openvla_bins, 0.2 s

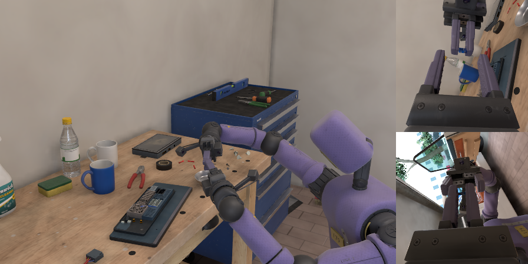R 25 94 1200, -11 54 -84, 18 84 51, 10. L 35 110 1169, -27 -46 85, 17 84 51, 44. Camera 1518, 1 -95 -32

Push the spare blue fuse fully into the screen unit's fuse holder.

116 126 138 137 128 132 0 137 134 107 128 128 128 253
